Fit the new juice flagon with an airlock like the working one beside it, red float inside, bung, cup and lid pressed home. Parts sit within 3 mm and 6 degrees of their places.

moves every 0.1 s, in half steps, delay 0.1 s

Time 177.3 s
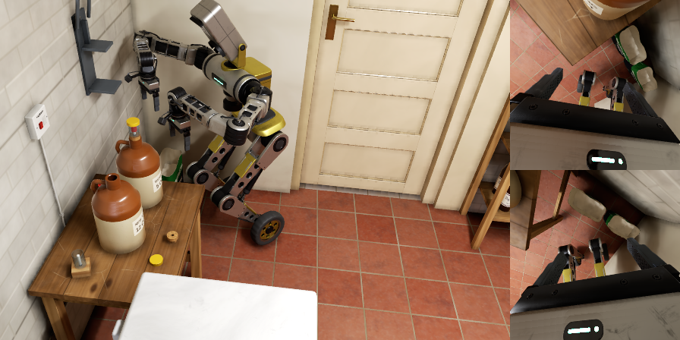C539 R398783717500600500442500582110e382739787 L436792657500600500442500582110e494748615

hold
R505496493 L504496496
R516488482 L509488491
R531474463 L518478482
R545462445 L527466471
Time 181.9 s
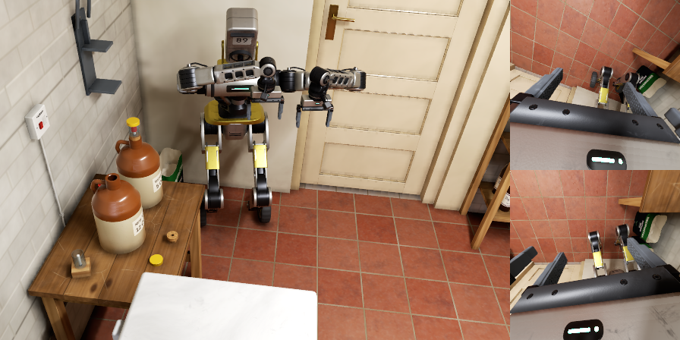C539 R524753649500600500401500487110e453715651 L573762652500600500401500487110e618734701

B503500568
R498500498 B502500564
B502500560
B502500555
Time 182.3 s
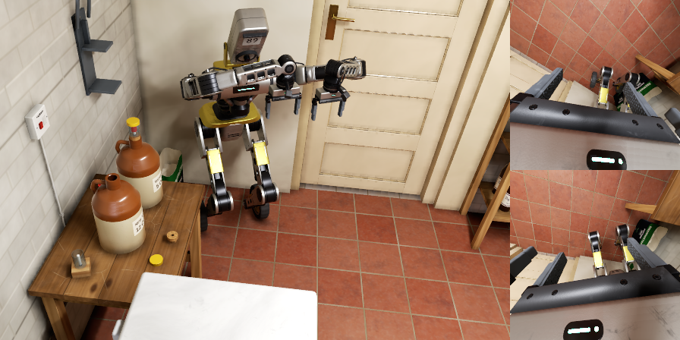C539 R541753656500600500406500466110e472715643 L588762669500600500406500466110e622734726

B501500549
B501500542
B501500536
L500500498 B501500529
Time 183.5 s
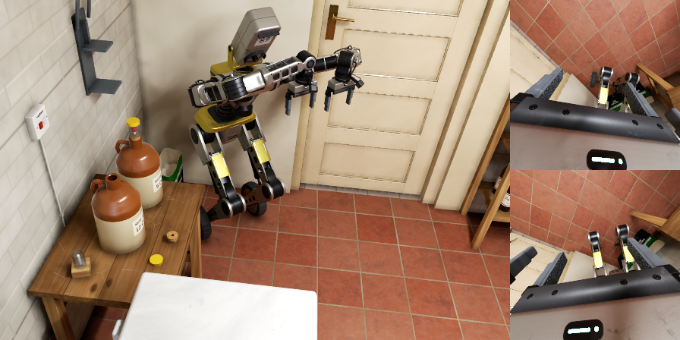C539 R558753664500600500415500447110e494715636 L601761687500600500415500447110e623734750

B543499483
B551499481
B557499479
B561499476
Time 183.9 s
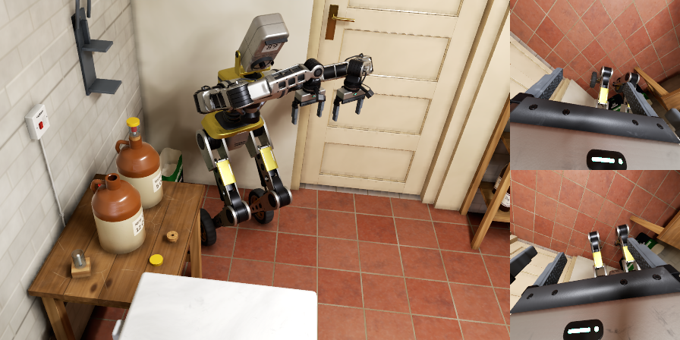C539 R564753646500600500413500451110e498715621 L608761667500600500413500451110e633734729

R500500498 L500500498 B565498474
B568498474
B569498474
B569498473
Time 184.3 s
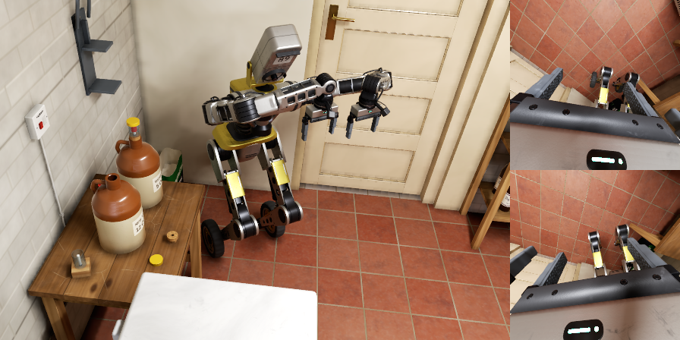C539 R572753616500600500409500458110e504715597 L617761634500600500409500458110e646734694

B568498473
B566499474
B562499476
B556499478
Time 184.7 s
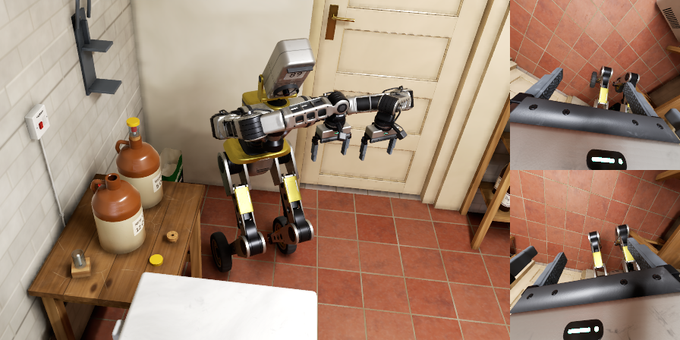C539 R577753585500600500406500465110e508715571 L624762599500600500406500465110e658734656

B550499481
B543499483
L502500502 B536499486
R500500502 B527500490
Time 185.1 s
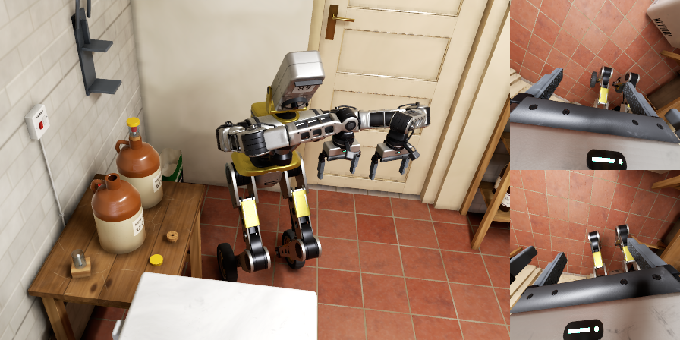C539 R580753561500600500404500471110e510715552 L628762572500600500404500471110e665734628

B518500493
B508500496
B502500497
B501500493
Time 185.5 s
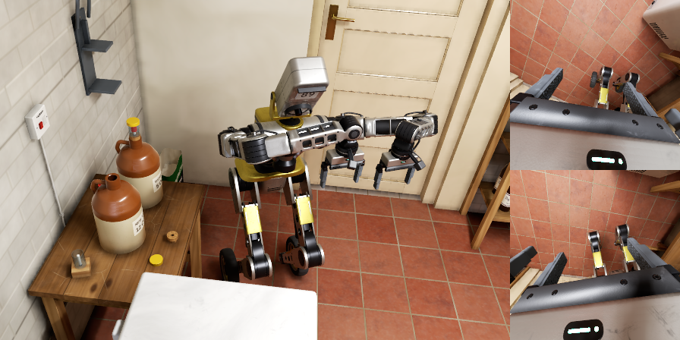C539 R580754552500600500404500473110e511715544 L629762562500600500404500473110e667734617

B504500485
B506500477
L498500498 B508500469
B510500463
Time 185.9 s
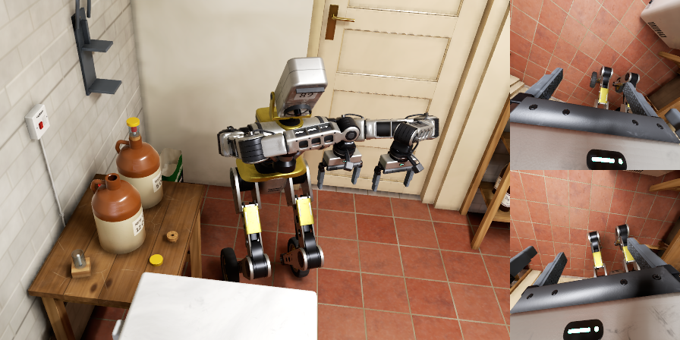C539 R577753549500600500403500477110e507715544 L626762557500600500403500477110e666734610

R498500498 B511500456
B512499450
B514499444
B516499439
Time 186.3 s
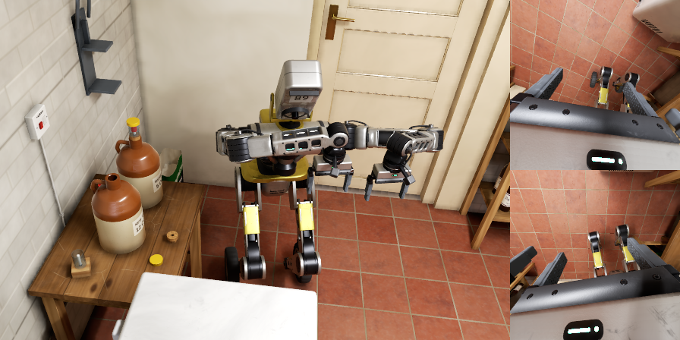C539 R567753541500600500401500490110e497715545 L616762542500600500401500490110e664734590

L500500498 B516499434
B517499429
L498500500 B518499425
B519499422
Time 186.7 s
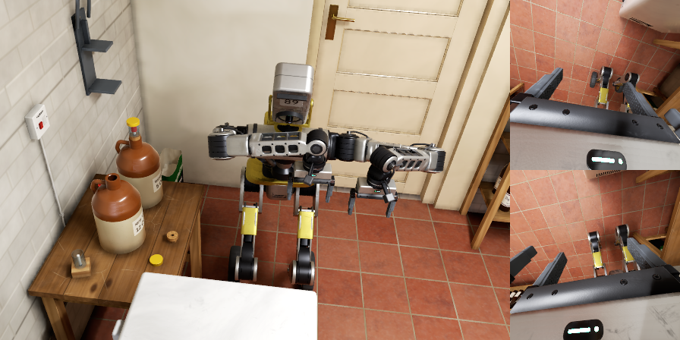C539 R550753530500600500400500509110e482715548 L598761522500600500400500509110e654734559

B520499420
B520498418
B520498417
B521498416
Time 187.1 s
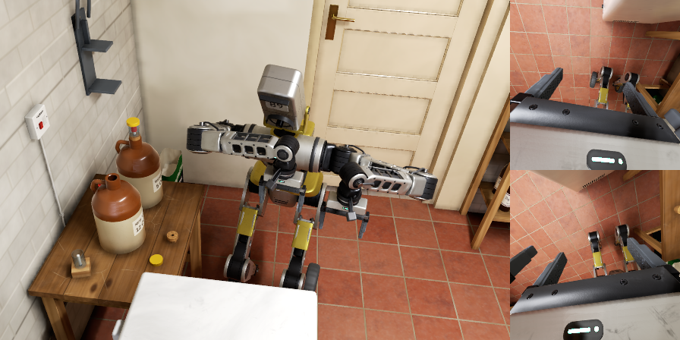C539 R527753522500600500406500533110e465715556 L572762503500600500406500533110e635734526

B521499416
B520499416
B520498417
B520498420
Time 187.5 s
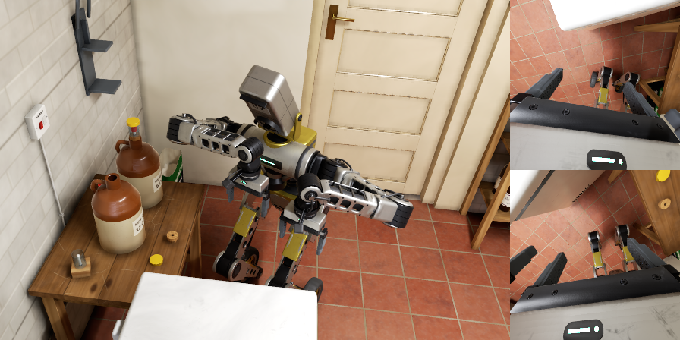C539 R498753521500600500419500558110e446715572 L535762489500600500419500558110e598734490

R498500500 B519499423
B518499426
B517499429
B516499433
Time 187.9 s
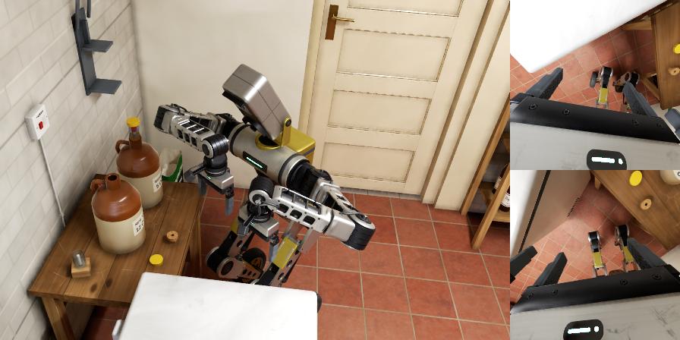C539 R477753525500600500432500574110e438715583 L508762486500600500432500574110e574734476

B515499439
R502500500 B514499444
B512499450
B511500456
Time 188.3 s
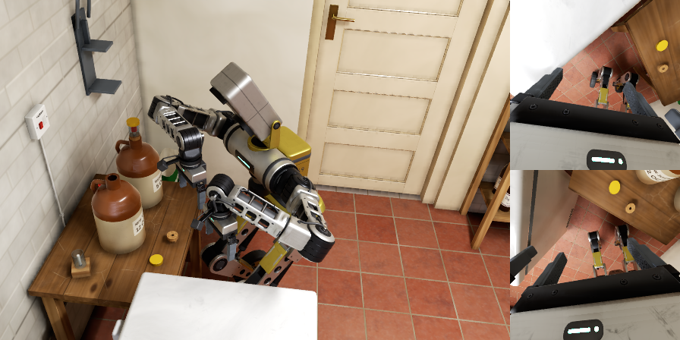C539 R459753532500600500447500585110e432715597 L482762488500600500447500585110e545734466

L502500500 B509500463
B507500470
B506500477
L502498500 B504500484
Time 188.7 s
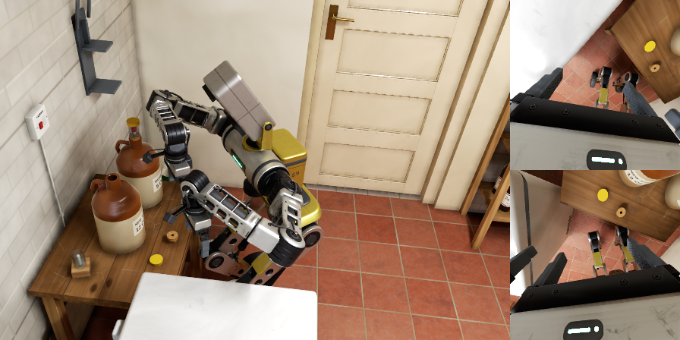C539 R449753538500600500458500591110e430715605 L467762492500600500458500591110e527734463

R502500498 L502500498 B502500492
hold
hold
hold
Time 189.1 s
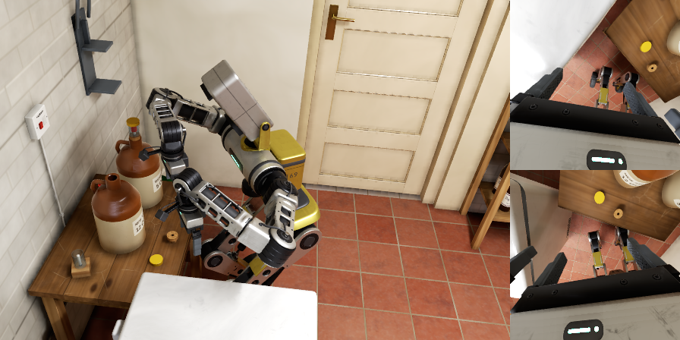C539 R447753539500600500460500592110e429715608 L463762493500600500460500592110e522734462

hold
R489504513500500500460 L497506508500500500460
R477508530500500500460 L494516519500500500460
R459514552500502500462 L489526531500500500473
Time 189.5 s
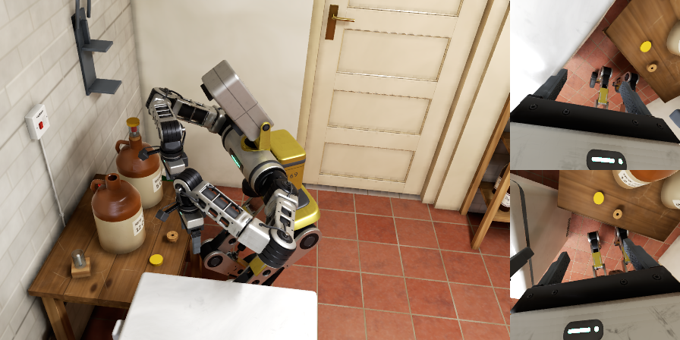C539 R446754541500600500460500592083e429715608 L463763494500600500460500592080e522734462

R446518566500508498500 L486536542
R441522574502520496500 L481546552498498502500
R441522574504532496500 L478550558497496506500
R442518570501538494500e483514576 L476554563497494508500
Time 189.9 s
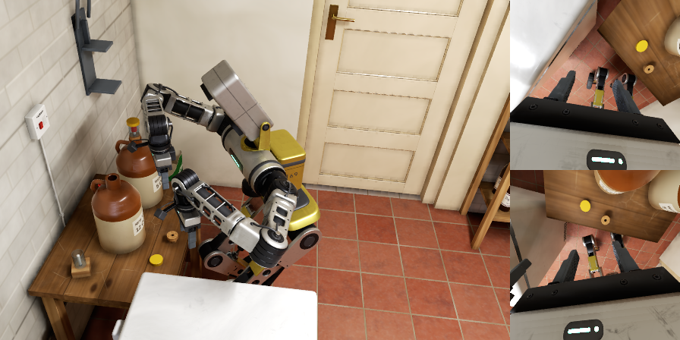C539 R434758555502600500470500595060e422719622 L459771504499600499459500591068e517735463

R444516566501538494500e489512573 L476554563497494510500
R448514563501538494500 L476554563495494511500
R449512559501538494500 L476554561495494511500
R449510555501538494500 L474554563495494513500e442500524
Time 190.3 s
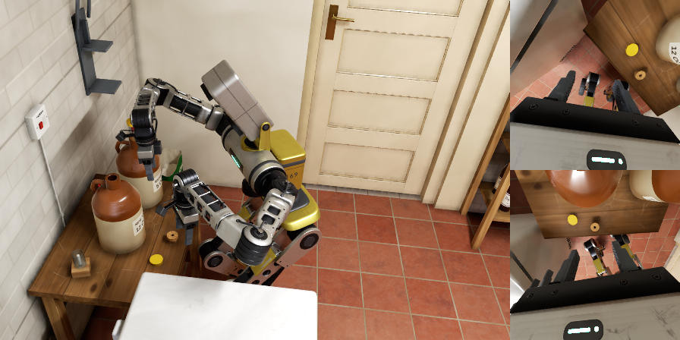C539 R422761570507600500499500600060e419722638 L454783517492600495455501589068e507736465

R449510553499536494500 L476554563495494513500e440498528
R449508553499536494500 L476552561495494513500
R447506551499538494500 L476554561495492511500
R447504549499538494500 L476554561495492511500
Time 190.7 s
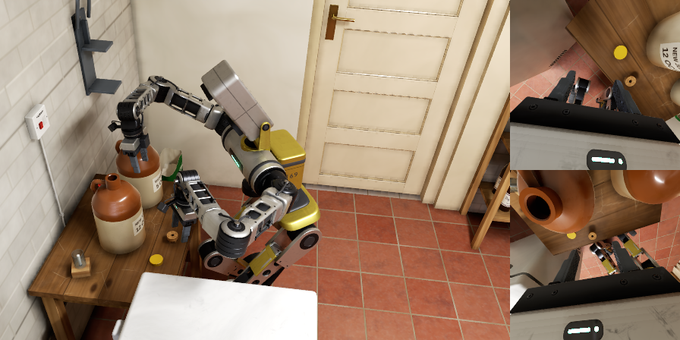C539 R411763581511599497526500596060e419726650 L449795531483598490451500587068e494736471

R447502549498538496500 L476554561493494511500
R444498548498538496500 L476554561493494511500
R442496546497536494500e509504529 L476554561495494511500
R438496544497536494500 L476554561495494511500
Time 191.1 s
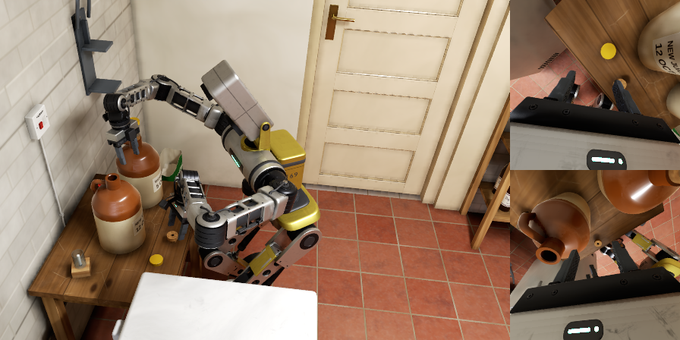C539 R399763592513599492553500585060e420729659 L444806544477596484446501584068e478740483

R436494542496538496500 L478554560495494509500
R432494545496538496500 L480554560497496506500
R430496545496538496500 L480554558
R428502543498536498500 L481548552e471526553
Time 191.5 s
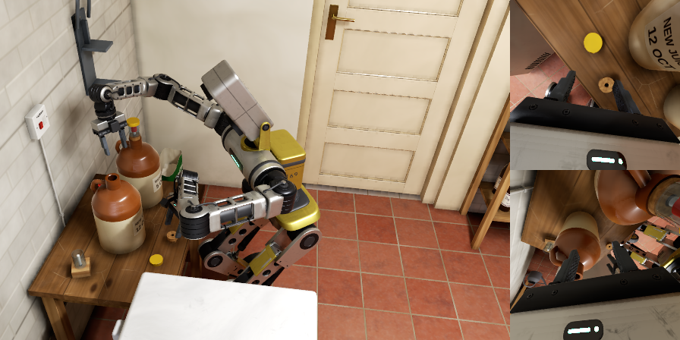C539 R385762602514598485574500567060e421730663 L439818557472594480443500582068e466747497

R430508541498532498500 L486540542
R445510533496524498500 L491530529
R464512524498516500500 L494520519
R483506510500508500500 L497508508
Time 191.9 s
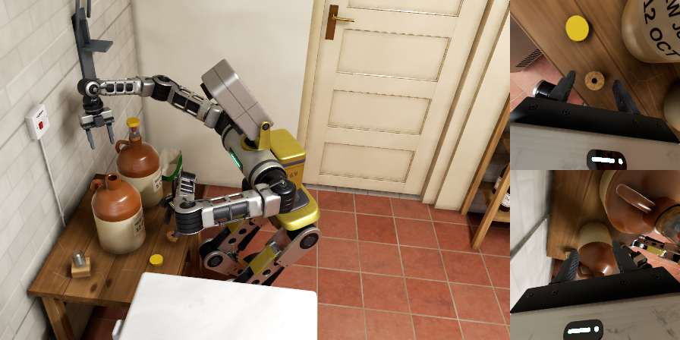C539 R371764610512597479587500549060e420732663 L436827566472594480443500582068e461753508

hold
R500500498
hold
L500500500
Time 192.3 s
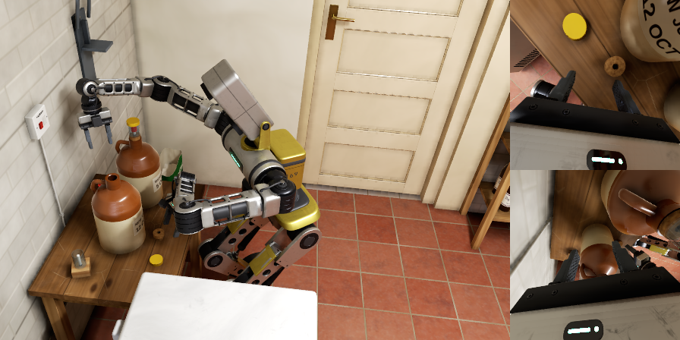C539 R371764610512597479588500548060e420732662 L436827566472594481443500582068e461754508

L494504501
L482510504
L474518505
L469528507
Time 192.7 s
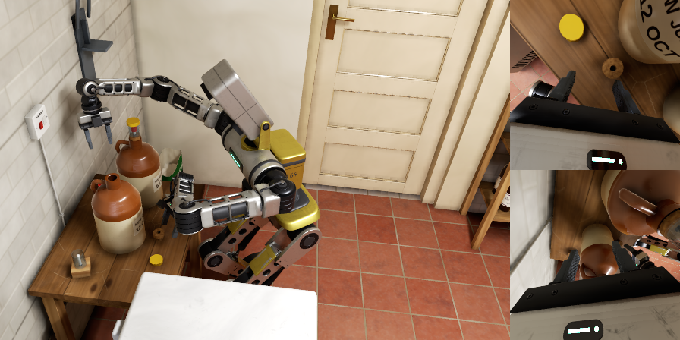C539 R371764610512597479588500548060e420732662 L433828566472594481443500582068e461754509

L474534505
L488532503
L496520502
L500514496
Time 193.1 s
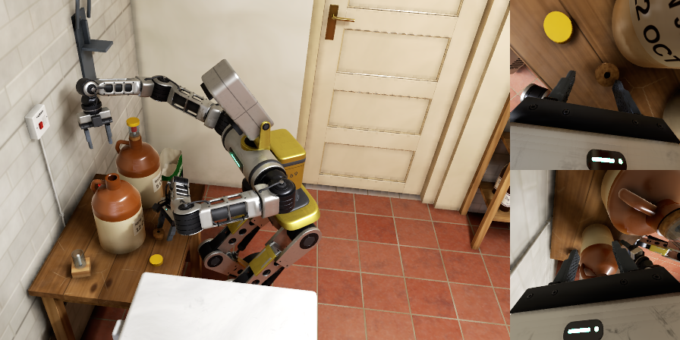C539 R371764610512597479588500548060e420732662 L429834568471594482444499583068e460758512

hold
hold
L501504494
L500498498
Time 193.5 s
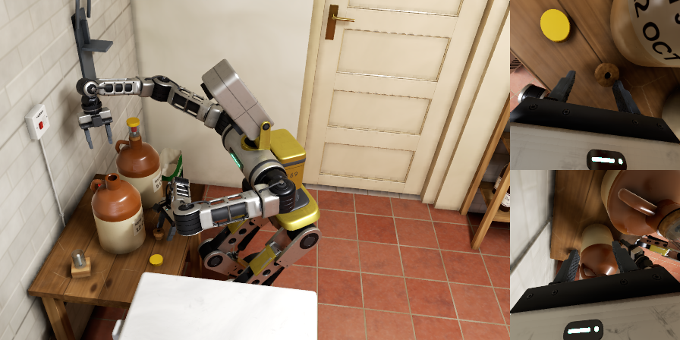C539 R371764610512597479588500548060e420732662 L429834568471594482444498583068e460759512

R500500500 L498490500
L496482500
L488480501
L478484502
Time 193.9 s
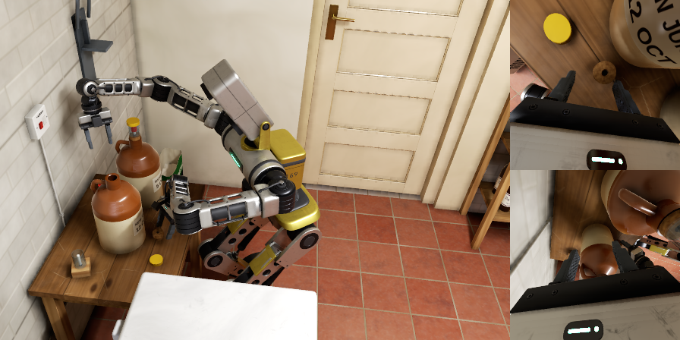C539 R371764610512597479588500548060e420732662 L428831568472594481443500582068e460757512

L472490503
L474496503e497492508
L484500502
R500500500
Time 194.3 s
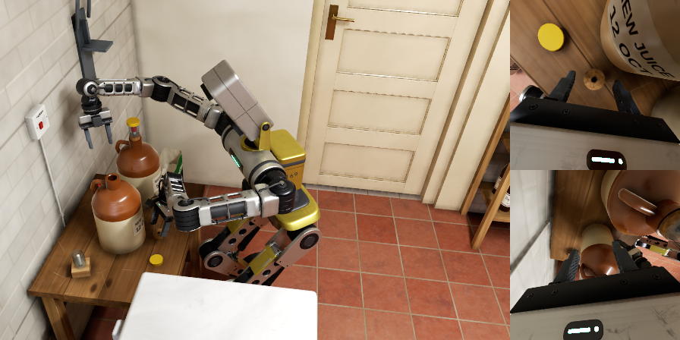C539 R371765610512597479588500548060e420733662 L423830569472594481443500582068e459756514

hold
L500500500
L500502500
L500512498
L500522498
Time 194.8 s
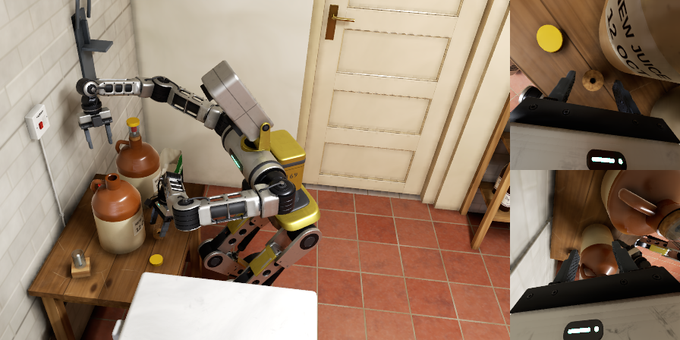C539 R371764610512597479588500548060e420732662 L423830569472594481443500582068e459756514

L500524498
L500522500
L502514500
hold
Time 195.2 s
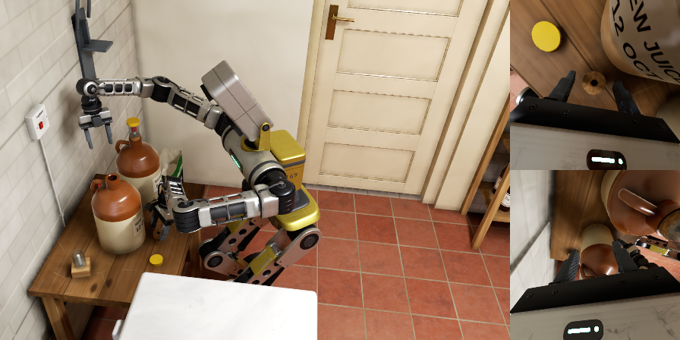C539 R371764610512597479588500548060e420732662 L423835568472594481443500582068e459759514

hold
hold
L500500500500500500460
L500500500500500500460
L500500500500500500460
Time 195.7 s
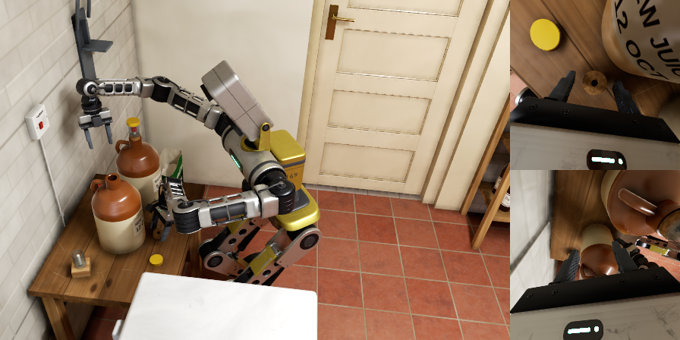C539 R371764610512597479588500548060e420732662 L423836568472594481443500582047e459760514

L500500500500500500490
L500490500500500500490
L500476500500500500490
L502452502
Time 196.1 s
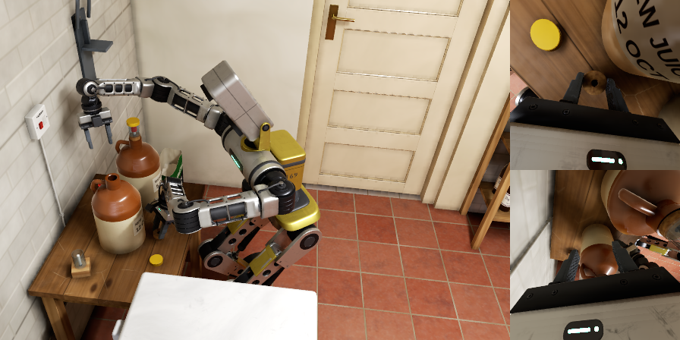C539 R371765610512597479588500548060e420732662 L423835568472594481443500582040e459759514

L507428505500502500500e499456492
L509408505498510500500e503444490
L509398507500522500500e508440481
L503394506500530500500e512440479
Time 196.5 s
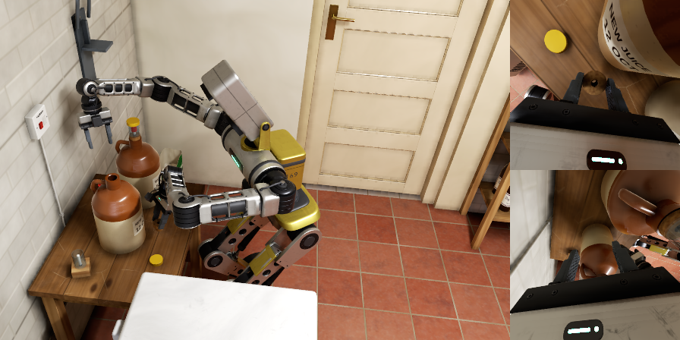C539 R371764610512597479588500548060e420732662 L424820569471594481446500584040e460751512

L494394505500534500500e514444481
L488396503500536500500e516448480
L482402502500538500500e516454482
L476406498500538500500
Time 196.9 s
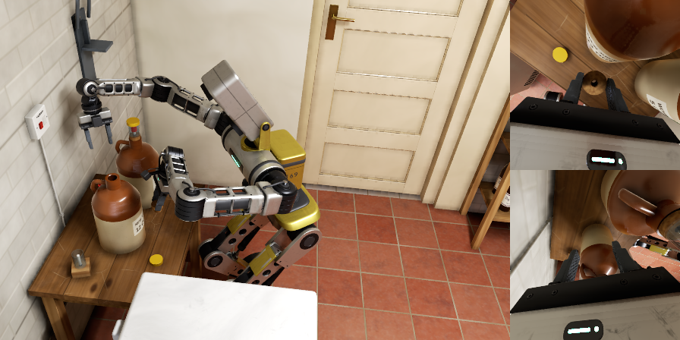C539 R371765610512597479588500548060e420732662 L423797570467594489468500595040e463738508

L472408499500536500500
L468408497500536500500
L464410498498538500500
L457410496498538500500
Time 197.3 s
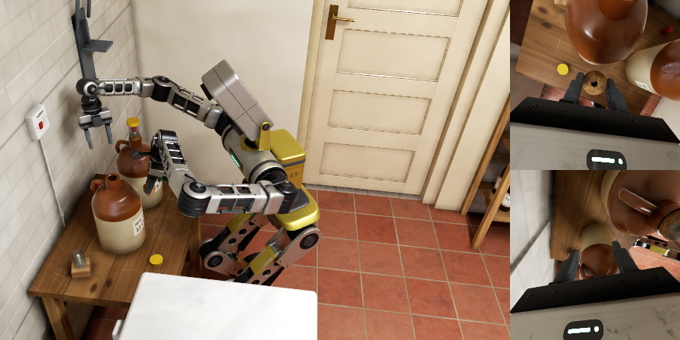C539 R371764610512597479588500548060e420732662 L418777570466594499496500600040e466731505

L449410495500536500500
L439416494500532500500
L427428495500528502500
L419454498500520502500
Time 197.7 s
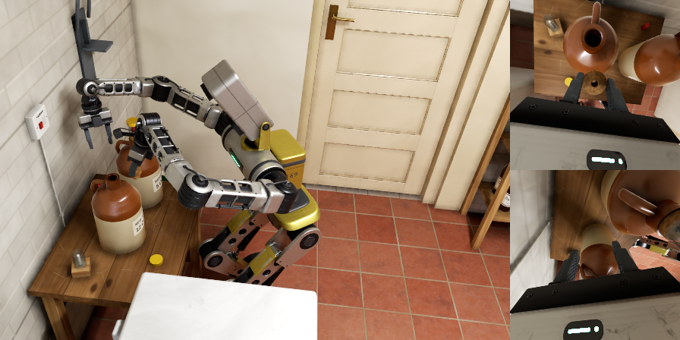C539 R371764610512597479588500548060e420732662 L407758569467594508522500598040e466726509

L418490500
L432516501498502502500
L458528500
L480524498
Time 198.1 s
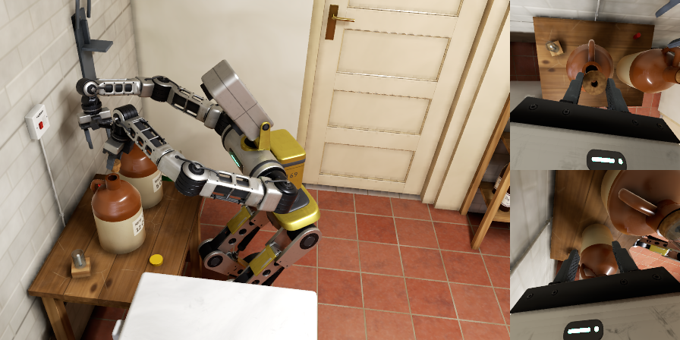C539 R371765610512597479588500548060e420732662 L391753569468594511531500595040e462726522

L494514499
hold
L500500500
hold
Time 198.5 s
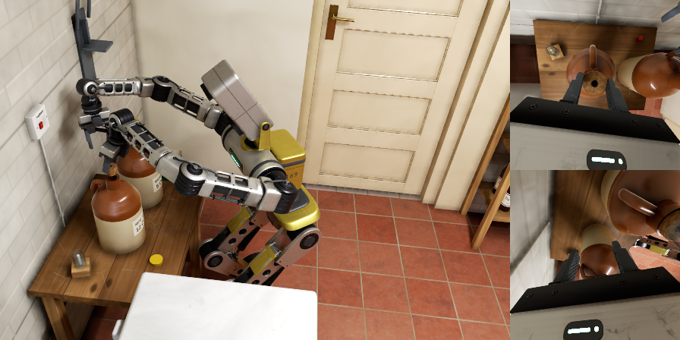C539 R371764610512597479588500548060e420732662 L388757569467594510531500595040e461728523

hold
L502512502e502498496
L502524502
L500530500
L500534500
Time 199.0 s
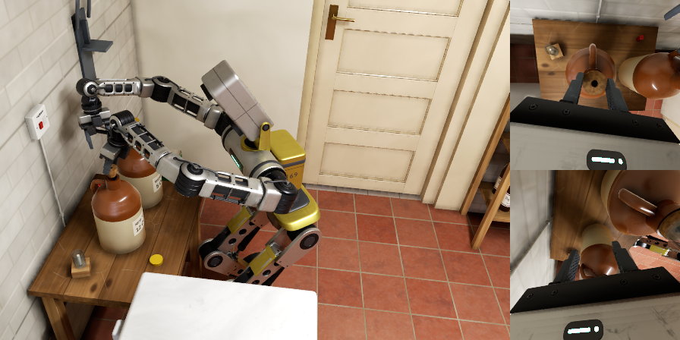C539 R371765610512597479588500548060e420732662 L388759569467594510531500595040e462729522

L500536500
L498534498
L498530500
L496534500
